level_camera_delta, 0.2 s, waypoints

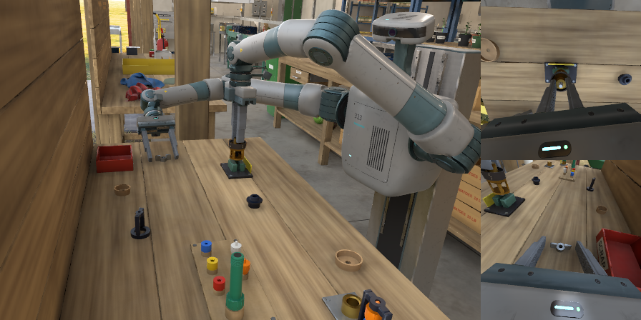R -239 476 1229, 32 55 -78, -93 0 -38, 78. L 10 376 1166, 0 100 0, 43 0 -90, 24. Base. Camera 494, 2 36 93, 100 -5 0

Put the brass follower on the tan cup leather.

R500494501500500500500 L500495500500500500488 B500500500
